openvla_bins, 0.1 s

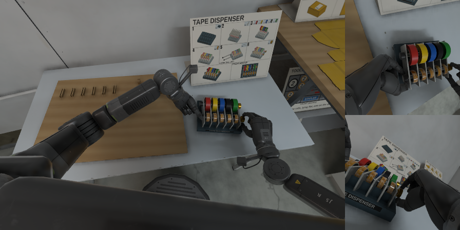R 295 21 630, -8 -28 96, 5 -96 -28, 14, tips 15 26 124, 15 67 126, 6 44 74, -10 40 66, -22 39 60. L 117 2 643, 63 76 15, -6 24 -97, 12, tips 15 -27 125, 15 -65 126, 6 -44 74, -10 -40 66, -21 -39 60. Base. Head 7 58. Camera 621, -1 -50 -87

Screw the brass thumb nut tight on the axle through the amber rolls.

128 128 128 128 128 128 24 128 130 128 128 128 128 128 128 128 128 128 128 128 128 128 128 128 128 128 128 128 15 128 126 128 128 128 128 128 128 128 128 128 128 128 128 128 128 128 128 128 128
